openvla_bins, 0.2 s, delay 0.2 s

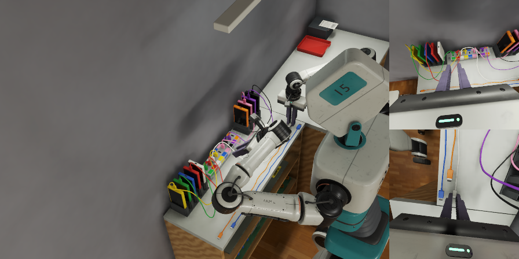R 455 -35 2081, 11 68 73, -82 -35 45, 11. L 167 84 1692, -46 31 84, 55 -64 53, 20. Base. Camera 1544, -11 -68 -72

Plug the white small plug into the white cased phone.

126 116 115 126 127 129 0 128 128 128 128 128 128 40 128 128 128
